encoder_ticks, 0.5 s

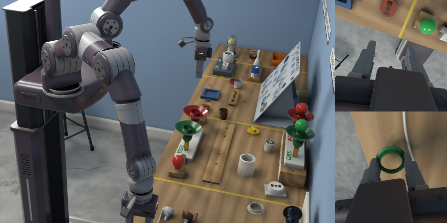R joints 36 55 28 75 -1 21 -129, 402 -441 855, 0 -1 -100, 100 6 0, 44. L joints 38 34 28 86 0 32 -30, 391 445 990, 0 0 -100, 14 -99 0, 54. Torso joints 823. Base. Camera 690 -1415 1792, -20 86 -47, 97 25 5
2461,2677,2371,2904,2038,2284,581,44,2480,2429,2365,3029,2048,2417,1711,54,823,0,0,2048

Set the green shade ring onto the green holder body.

2286,2513,2430,3071,2046,2227,464,41,2480,2429,2365,3029,2048,2417,1710,54,822,0,0,2048
